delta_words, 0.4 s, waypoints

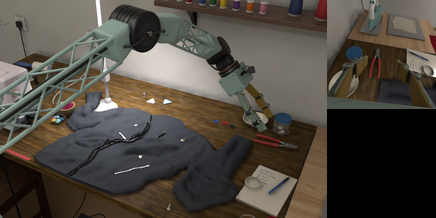R 397 853 1268, 58 75 -31, -46 -1 -89, 100. Camera 1736, -1 53 85, 100 1 0

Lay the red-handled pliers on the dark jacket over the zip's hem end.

R right 2 down 4 away 2 tipright 1
